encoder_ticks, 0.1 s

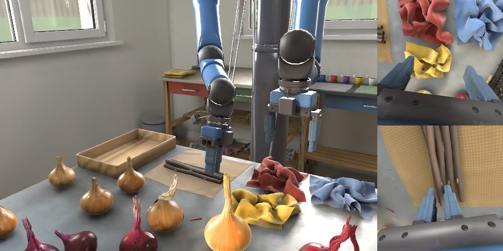R joints -39 29 58 -9 -76 -51, 540 113 38, 24 0 -97, -97 -2 -24, 18. L joints 15 21 95 0 -115 -15, 531 333 162, 0 0 -100, 0 100 0, 94. Torso joints 696. Base. Camera 1262 589 452, -75 -58 -31, -60 80 -3
1604,2373,2711,1947,1186,1472,18,2213,2283,3125,2048,735,1883,94,696,0,0,2048

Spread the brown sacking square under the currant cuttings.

1604,2373,2711,1947,1186,1472,18,2213,2283,3125,2048,735,1883,94,696,0,0,2048
